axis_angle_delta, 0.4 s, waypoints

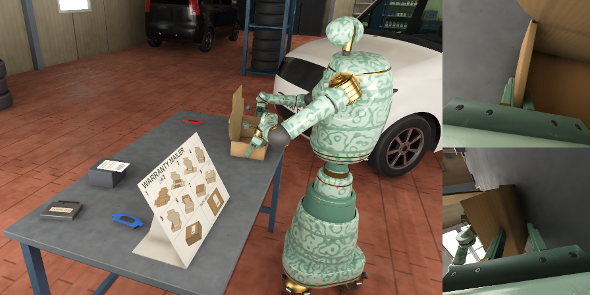R 452 -221 866, -2 86 -51, 0 -51 -86, 45. L 446 101 825, 44 2 -90, 2 -100 -2, 9. Base. Camera 202 1614 1571, 22 -88 -43, -96 -26 4

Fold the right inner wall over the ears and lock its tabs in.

right position: -0.1 4.8 2.2; rotation: -1.00 -0.02 -0.02 2.6
left position: 0.1 0.0 -0.1; rotation: 0.88 -0.47 0.03 1.3; gripper: 0.6
base: 0.0 0.0 0.0
